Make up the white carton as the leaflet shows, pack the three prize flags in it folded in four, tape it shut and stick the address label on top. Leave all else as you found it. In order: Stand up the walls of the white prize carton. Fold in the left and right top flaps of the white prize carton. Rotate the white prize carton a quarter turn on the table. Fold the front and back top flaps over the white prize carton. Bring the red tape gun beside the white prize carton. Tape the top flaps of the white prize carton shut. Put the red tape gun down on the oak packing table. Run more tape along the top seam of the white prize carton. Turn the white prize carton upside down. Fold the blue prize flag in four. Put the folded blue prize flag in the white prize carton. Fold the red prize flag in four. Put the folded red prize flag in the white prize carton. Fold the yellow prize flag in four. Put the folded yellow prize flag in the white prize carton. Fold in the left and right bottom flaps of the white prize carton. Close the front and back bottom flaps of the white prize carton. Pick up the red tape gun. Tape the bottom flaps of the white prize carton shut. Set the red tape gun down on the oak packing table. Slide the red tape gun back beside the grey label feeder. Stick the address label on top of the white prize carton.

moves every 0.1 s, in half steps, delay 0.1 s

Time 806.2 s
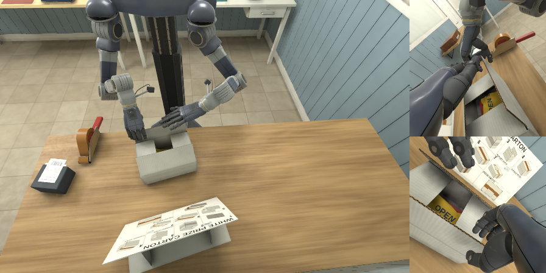C557 R432692375500600501533501406031t515524624i521569625m504570626r488570621l473572609e377690438 L480681382473596492592528526029t558397575i526360601m505347602r482356598l461380589e545679449

Rt500505500i500495500m500494500r500495500l500495500 Ll500499498
Rt500504500i500495500m500494499r500495500l500495500 Ll499498497
Rt500504500i500495500m500494499r500495500l500495500
Rt500504500i500495500m500494500r500495500l500494500
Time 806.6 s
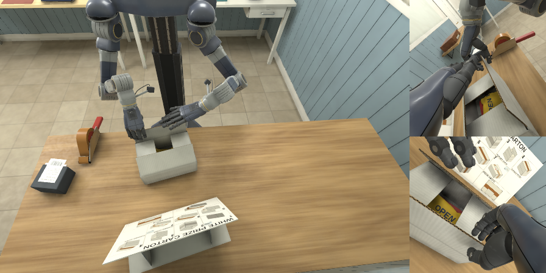C557 R432692375500600501533501406019t515529624i521563625m504563626r488564622l473566609e377690438 L480681382473596492592528526028t555396574i526360601m505347602r482355598l460379586e545679449

Rt500504500i500495500m500495500r500495500l500494500
Rt500504500i500495500m500495500r500495500l500494500
Rt500505500i500494500m500495500r500495500l500494500
Rt500499500i500494500m500495500r500495500l500494500
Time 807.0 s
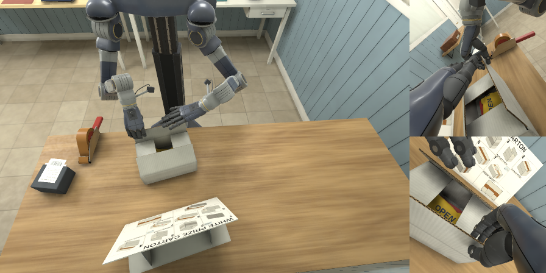C557 R432692375500600501533501406008t515533625i521557626m504556625r487558622l473558610e377690438 L480681382473596492592528526028t556396574i526360601m505347602r482355598l460378585e545679449

Rt501502499i500498499m501500500r500493500l500495500
Rt502513495i499495497m501499498
Rt503529488i499487493m501493496r500498500l500500499
Rt505538481i499481491m500489495r501494497l500497500
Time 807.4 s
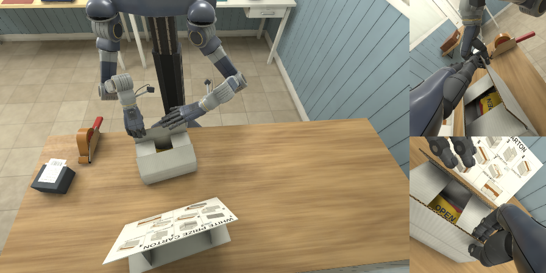C557 R432692375500600501533501406001t515536624i521552625m504553625r487551622l473552610e377690438 L480681382473596492592528526028t556396574i526359601m505347602r482355598l460378585e545679449

Rr501492496l500497500
Ri498481491m501490495
Ri500480490
Ri499479489r502495498
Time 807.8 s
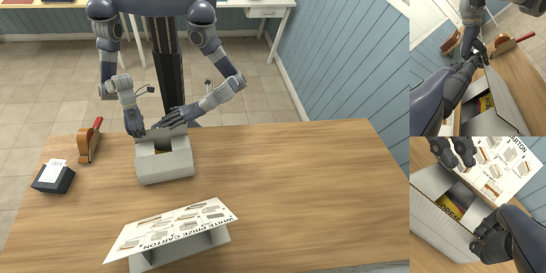C557 R432692375500600501533501406000t515540624i520552625m503551625r487549621l473549609e377690438 L480681382473596492592528526028t556396574i526359601m505347602r482355598l460378585e545679449

Rt504534481r502495498
R496500501
R481498495498490501500
R462498486498478501500
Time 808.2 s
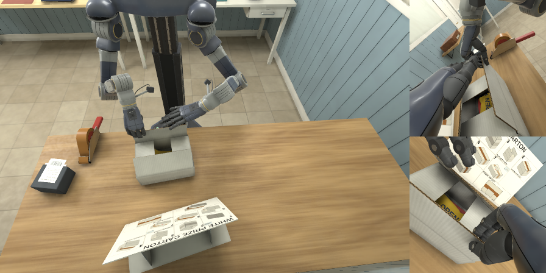C557 R432692375500600501534501406000t516540624i521552625m504551625r488549622l473549609e377690438 L480681382473596492592528526028t556396574i526359601m505347602r482355598l460378585e545679449

R453500481500472500500
R453498481500472500500
R455498481500472500500
R457498480500472500500
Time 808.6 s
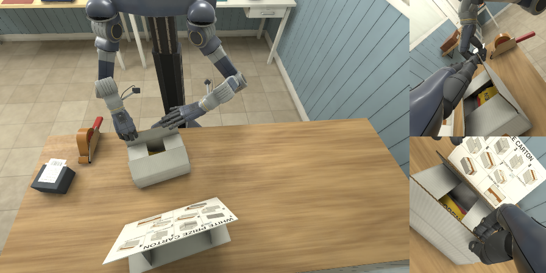C557 R421692370500600500555500417000t517540623i521553625m504551625r488548621l473549609e371689439 L480681382473596492592528526028t556396574i526359601m505347602r482355598l460378585e545679449

R460498480500472500500t502534482i498478489r500497498
R460498480500472500500
R461498479500472500500
R464498479500472500500
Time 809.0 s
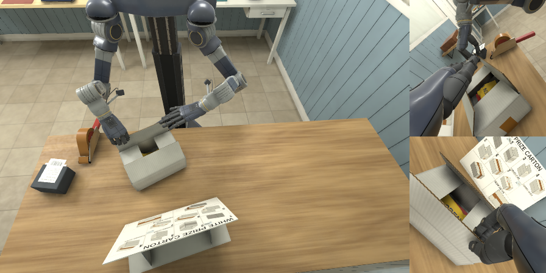C557 R413692365500600501570500429000t517540624i521553625m504550624r487548621l473549609e367687438 L480681382473596492592528526028t556396574i526359601m505347602r482355598l460378585e545679449

R467500480500474500500e474476479
R467500480500472500500i498477488r501498500
R467498480500472500500
R470498480500472500500
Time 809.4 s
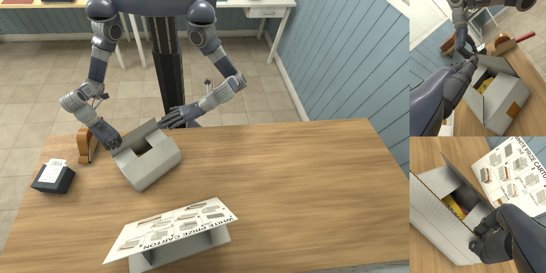C557 R406692360500600501584500445000t517540624i521553625m504550624r488548621l473549609e362682433 L480680382473596492592528526028t556396574i526359601m505347602r482355598l460378585e545679449

R474500479500472500500
R474500479498472501500
R475498481498472501500t501533482i498476488
R477498483500474500500
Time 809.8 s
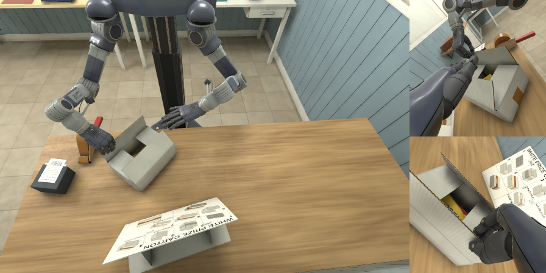C557 R399692355500600500594500465000t517540624i521553625m504550624r488547621l473549609e359676428 L480681382473596492592528526028t556396574i526359600m505347602r482355598l460378585e545679449

R478500481500474500500
R479500483500472500500
R481500485500472500500
R482500483500472500500
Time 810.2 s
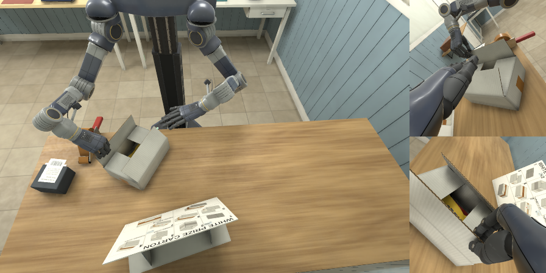C557 R395692351500600501599500485000t516540624i520553626m504550624r488547621l473549609e358670422 L480681382473596492592528526028t556396574i526359600m505347602r482355598l460378585e545679449

R483500485500472500500
R485498487498474501500
R491498492498484501500
R497498500500494500500
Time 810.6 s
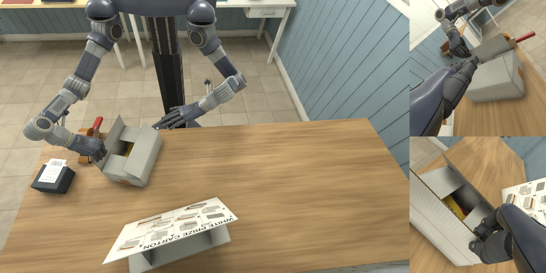C557 R391692347500600501600500505000t516540624i520553626m504550624r488547621l473549609e358662415 L480681382473596492592528526028t556396574i526359600m505347602r482355598l460378585e545679449

hold
Rt500533482i498476487
hold
hold
hold
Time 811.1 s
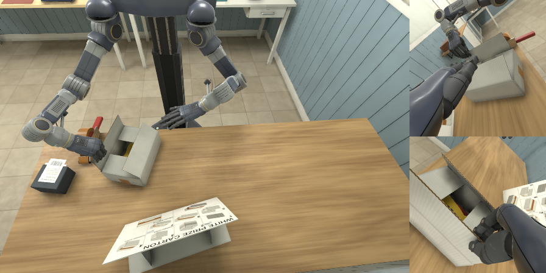C557 R391692347500600501600500506000t516540624i521553626m504550624r488547621l473549609e359661414 L480681382473596492592528526029t556396574i526359600m505347602r482355598l460378585e545679450

L478520491499504498500
L458540482500508497500
R498500501 L453546478500508497500
L455546477499508498500
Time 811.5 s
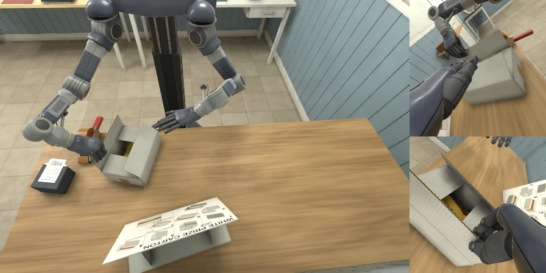C557 R391692347500600501600500506000t516540624i522553625m504550624r488547621l473549609e359661414 L474686379474596494594527523029t556396574i526359600m505347602r482355598l460378585e543679447

L453544478499508498500
L454544480499508498500e483498468
L454546480499508498500e483496468
L454546480499508498500
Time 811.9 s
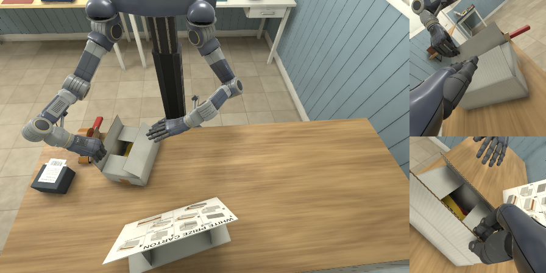C557 R391692347500600501600500506000t516540624i522553625m504550624r488547621l473549609e359661414 L464697374475597496595525517029t556396574i526359600m505347602r482355598l460378585e538680441

Rt499533482r500499500 L454546490
L454544500500502500500
L465534504
L475524504498500504500
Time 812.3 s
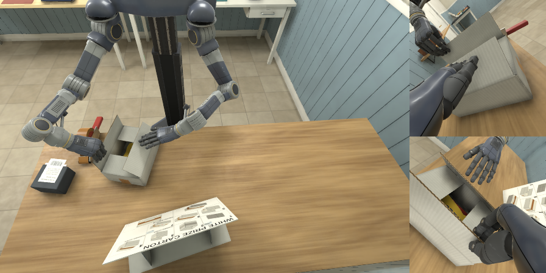C557 R391692347500600501600500506000t516540624i522553625m504550624r488547622l473549609e359661414 L453707372476597497596524513029t556396574i526359600m505347602r482355598l460378585e533681436

L481520505498500507500
L484522505499500506500
L484526505499500506500
L484528505499500506500
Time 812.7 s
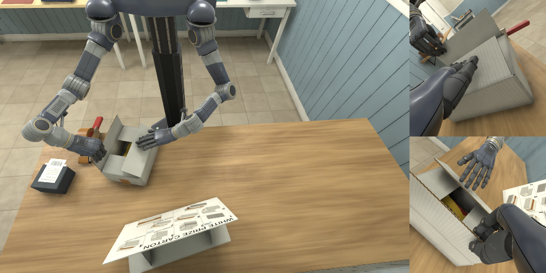C557 R391692347500600501600500506000t516540624i522553625m504550624r488547622l473549609e359661414 L449712372471596496595529513029t556396574i526359600m504346602r482355598l460378585e530684438

L488526504498500504500
L490526503498500504500i501498497
L492526503500500503500i501498496
L492522503501500502500i501498496e498500497
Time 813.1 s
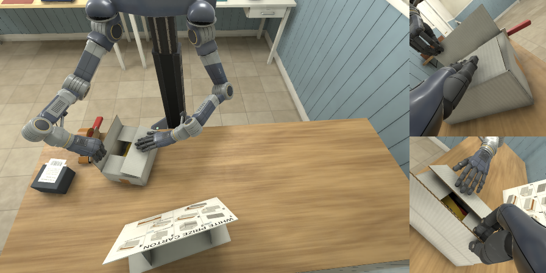C557 R391692347500600501600500506000t516539624i522553625m504550624r488547622l473549609e359661414 L446718372467594495593534513029t556396574i526358599m504346601r482355598l460378585e527687441

L494518502500500500500i501498496m500501501
L498514504i501498496
L495508514500496497500i501498496
L488504524500494497500i501499496m500502502
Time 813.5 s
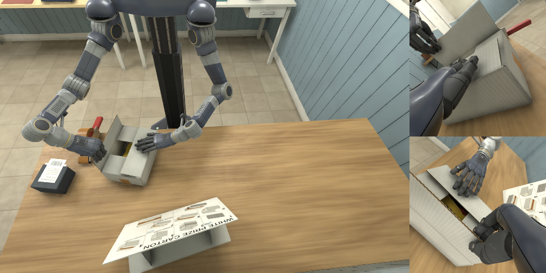C557 R391692347500600501600500506000t516540624i522553625m504550624r488547622l473549609e359661414 L445721373465593495592536514030t556396574i526357597m504346600r482355598l460378585e526688442

Rt498533482i497475486r500498499 L485502529500492497500m501502503
L485502527500492497500
L485502527499492496500i501500500m502503504
L485500527499492496500i500499501m502504505r501500500
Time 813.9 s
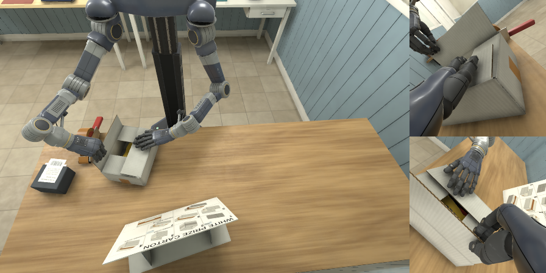C557 R391692347500600501600500506000t516539624i521552625m504550624r488547622l473549609e359661414 L442721378465593492591536520031t556396574i527356594m503344600r482355597l460378585e524691449

L483500528500492497500i500500502
L482502526500494497500i499501503m503504505
L489502516502496496500m503505505
L496502508i500501501
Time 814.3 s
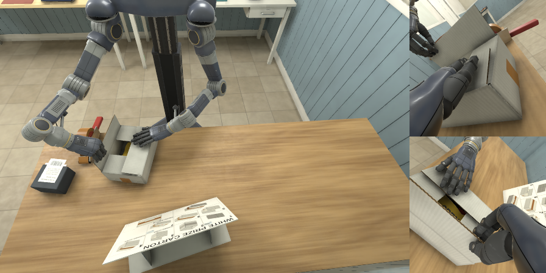C557 R391692347500600501600500506000t515539624i521552625m504550624r487548622l473549609e359661414 L439721383466593490590536525031t556396574i527355596m503345601r483355597l460378585e520694456

L501502504i500500499m503504504
Li500500499
Li500501501
R500502503
R499506506500500503500 Lm503504505
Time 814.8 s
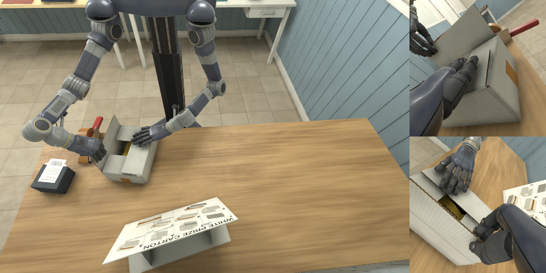C557 R391692347500600501600500506000t515539624i521552625m504550624r487548622l473549609e359661414 L438721383466594490590535526030t556396574i527356596m504346601r483355597l460378585e519695457

R501508504500500507500 L505502504
R505510504501500512500 L510502503m503505505
R511510504503500518500 L513502500m502505505
R515510503504500522500 L516502501
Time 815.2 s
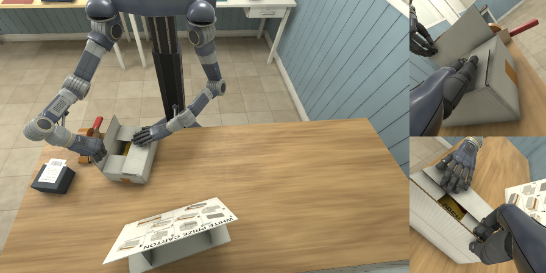C557 R391692347496600500600504506000t515539624i521552625m504550624r487548622l473549609e359661414 L439721383466594490590535526030t556396574i527356596m505346601r483355597l460378585e519695457

R520512503504500525500 L517504499e512496499
R521512501503500528500 L517504499
R521514501505500529500 Lm499505505
R522516503503498528500 Lm498505505
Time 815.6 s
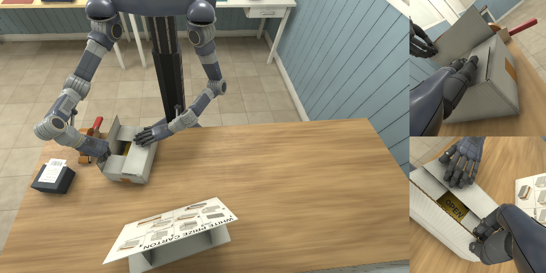C557 R394693347478597502597522506000t515538624i521551625m504550624r487548622l473549609e362658411 L442721383466594490590535526030t556396574i527356597m507346601r483355597l460378585e520694458

R522518503502498526500i498477487m501493496
R521518501504500525500 L506502501m498505506
R521520501504500522500m500494497r500499500 Lm497506507
R520522503503500518500
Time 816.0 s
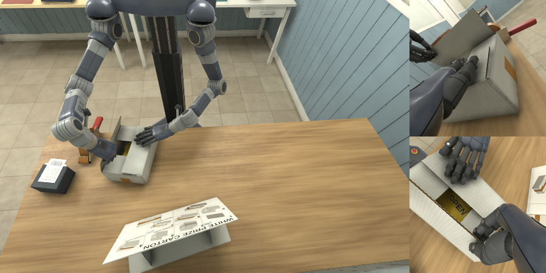C557 R398694347459591504591541507000t515538624i521551624m505549624r488547622l473549609e367655407 L442721383466594490590535525030t556396574i527356597m506346601r483355597l460378585e521694458

R517522502501500512500 Lm498505506
R514520502502500506500t499527488i499483492m500496498e509496496 Lm498505506
R508514504t499510497i500494497m501498499r500499500 Lm498505506
R504510505502498496500t500499500i500501500m501500500r500501500l500501500
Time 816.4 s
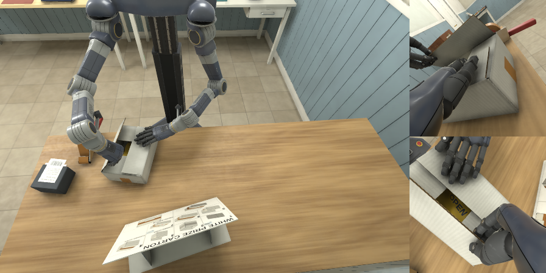C557 R402696347450587505587549507000t515538624i520551625m504550624r487548622l473549609e371654405 L442721383466594490590535525030t556396574i527357597m505346602r483355597l460378585e521694458

R504510505500500490500t500498500i500502500m500502500r500502500l500502500 Lm497506506
R506510505499500486500t500501499i500501500m500501500r500501500l500501500 Lm497507507
R508508504498502484500t500502499i500502500m500502500r500502500l500502500
R510508503497504482500t501501499i500505500m500506500r500505500l500506500 Lm497504504
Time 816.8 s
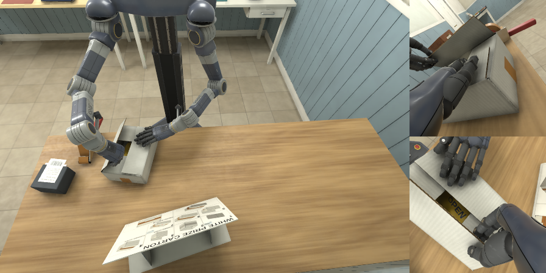C557 R403697347455589505589544507006t514531625i520552625m504551624r487549622l473551609e370655406 L442721383466594490590535525030t556396574i527357597m505347603r483355597l460378585e521694458

R510508503498504481500t501496499i500513501m500513501r500518500l500519500 Lm498504504
R508510501498504481500t501503499i500507501m500508501r500510500l500510500
R510510500495504481500t501497499i500511501m500512501r500515500l500510500
R510510503495504481500t500503498i500505500m500506500r500506499l500505500 Lm498504504
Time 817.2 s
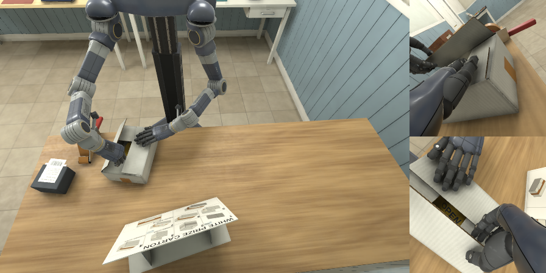C557 R405698347467594504595532504024t515523625i521562625m505561625r487562622l473564610e368659408 L442721383466594490590535525030t556396574i527357597m504347602r483355597l460378585e521694458

R510510503498504481500t500498498i500509500m500510500r500509499l500509500
R511512502500504480500l500508500
R511512502498504481500
R511514502498504481500t501505500
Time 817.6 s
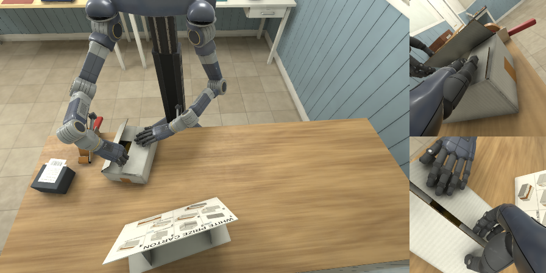C557 R407699347481598502598519500041t515516623i521571626m505571625r487572621l473573610e367663411 L442721383466594490590535525030t556396574i527357597m504347602r483355597l460378585e521694458

R511516502498504481500t501506500
R513518500499502483500t501507501
R511518502499500486500t501507501
R510520503499500486500t501508500
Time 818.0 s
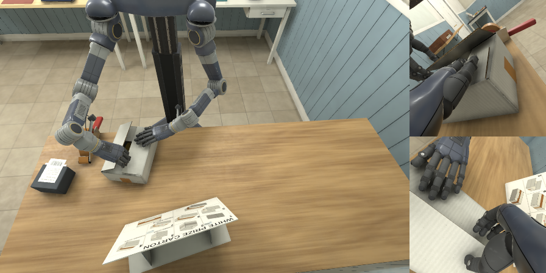C557 R410701346493600501600507497042t515516624i521572626m505573625r487573621l473575610e367666414 L442721383466594490590535525030t556396574i527357597m504347602r483355597l460378585e521694458

R508522504500500487500t501508500
R507522502500500490500t501509500
R507520502500500493500t501509500
R505518504t501510499
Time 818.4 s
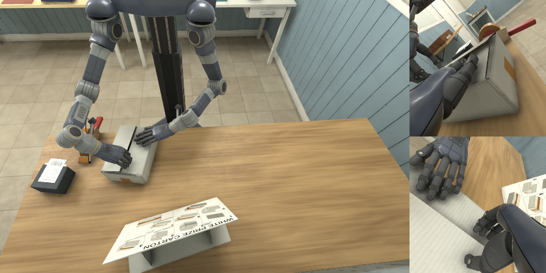C557 R411705346501600500600499497041t515517625i521572626m505573625r487573621l473575610e367669415 L442721383466594490590535525030t556396574i527357597m504347602r483355597l460378585e521694458

R505514504
hold
Ri501501500
Rt501505499 Lm499503503
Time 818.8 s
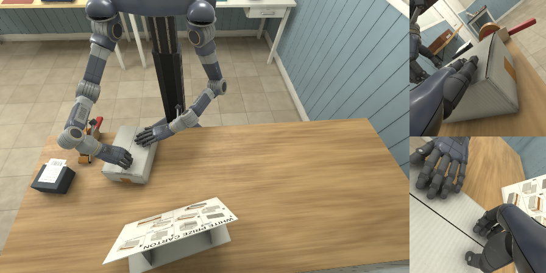C557 R412706346502600500600498497035t515522624i521572625m505573625r487573621l473575610e367670416 L442721383467594490590535525029t556396574i527357597m504347602r483355597l460378585e521694458

Rt501504499 L500500497500500500500
L488500491500502503500
Rt500502499 L478498484500504503500m499503503
Rt500501500 L471496482498506504500
